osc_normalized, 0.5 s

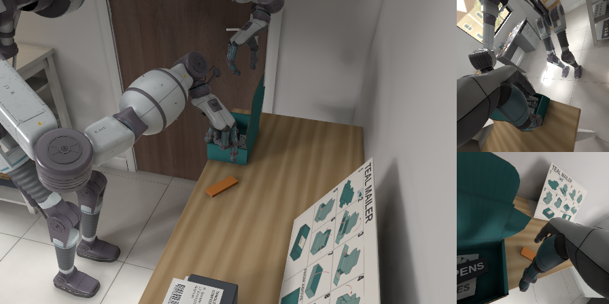R 689 -26 909, -1 0 -100, 82 -58 0, 71, tips 22 -5 153, 21 118 155, 9 54 93. L 677 335 1014, 13 -11 -98, 67 75 1, 56, tips 21 -20 153, 30 -96 155, 6 -97 155. Base. Camera 938 -922 1593, -19 77 -60, 97 25 2

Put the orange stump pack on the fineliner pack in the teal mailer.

[0.039, -0.099, -0.103, 0.000, 0.000, 0.000, 0.15, -0.005, 0.047, 0.000, 0.005, -0.110, -0.072, 0.000, 0.000, 0.000, 0.000, 0.000, 0.000, 0.000, 0.000, 0.000, 0.05, 0.000, 0.000, 0.000, 0.000, 0.000, 0.000, 0.000, 0.000, 0.000, 0.000, 0.000, 0.000]
